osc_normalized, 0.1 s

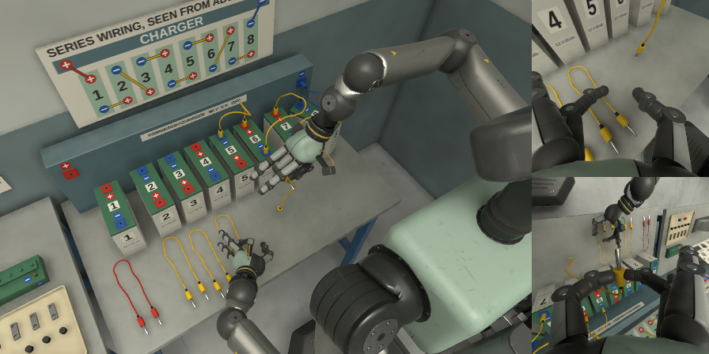R 425 127 1152, 1 50 -87, 0 87 50, 9, tips 0 -15 129, 23 86 142, 0 11 130, -23 80 144. L 442 201 839, 66 -54 -53, -67 -74 -7, 34, tips 0 27 145, 23 -103 129, 0 -25 147, -23 -100 131. Base. Camera 7 451 1918, 48 -31 -82, -51 -86 2

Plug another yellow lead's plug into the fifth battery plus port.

[0.000, 0.000, 0.000, 0.000, 0.000, 0.000, 1.00, 0.000, 0.000, 0.000, 0.000, 0.000, 0.000, 0.000, 0.000, 0.000, 0.000, 0.000, 0.000, 0.000, 0.000, 0.000, 0.000, 0.000, 0.000, 0.46, 0.000, 0.000, 0.000, 0.000, 0.000, 0.000, 0.000, 0.000, 0.000, 0.000, 0.000, 0.000, 0.000, 0.000, 0.000]
